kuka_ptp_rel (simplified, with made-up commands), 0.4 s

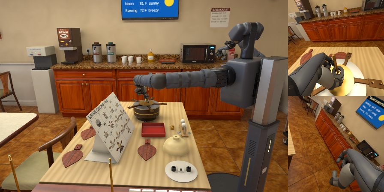R joints 74 70 -36 112 71 -90 32, 520 -369 1174, 17 0 -98, 98 0 17, 16, tips 18 25 107, 17 69 108, 7 44 74, -10 40 66, -22 39 60. L joints 87 67 -99 79 121 -41 -4, 609 360 938, -6 -46 -89, -99 15 -1, 26, tips 14 -18 124, 14 -73 125, 7 -45 63, -10 -43 56, -22 -42 51. Torso joints 673. Base. Camera -645 1157 1437, 81 -50 -32, -53 -85 -1

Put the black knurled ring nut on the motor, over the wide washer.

R: PTP_REL {A1 0.03, A2 -0.05, A3 -0.02, A4 -0.02, A5 -0.03, A6 -0.04, A7 0.01}
R: GRIP(16.5)
L: PTP_REL {A1 -0.68, A2 -0.18, A3 0.11, A4 -0.28, A5 0.27, A6 0.43, A7 -0.52}
L: GRIP(10.2)
